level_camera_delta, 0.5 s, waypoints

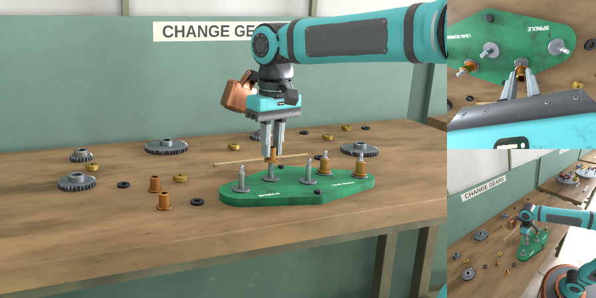R 110 324 1018, 0 100 0, -86 0 -51, 19. Base. Camera 408, 1 30 95, 100 -2 0

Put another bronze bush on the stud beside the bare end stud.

R500537500500500501481 B500500500
